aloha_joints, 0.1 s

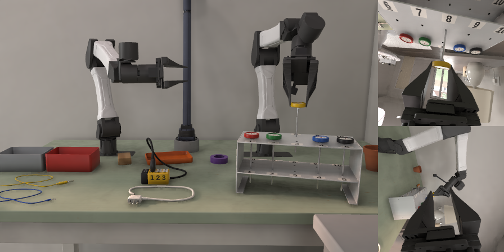R joints 32 -18 132 -24 25 84, 218 1 310, -11 99 1, -11 -2 99, 40. L joints -10 -11 96 54 72 -19, 397 317 240, 68 -20 -71, 29 96 0, 38. Camera 1326 45 352, -98 -3 -19, -3 100 0
[-0.168, -0.200, 1.675, 0.936, 1.254, -0.337, 0.51, 0.555, -0.321, 2.303, -0.427, 0.444, 1.474, 0.54]

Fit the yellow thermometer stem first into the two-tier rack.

[-0.168, -0.225, 1.786, 0.850, 1.254, -0.337, 0.38, 0.555, -0.321, 2.303, -0.427, 0.444, 1.474, 0.54]
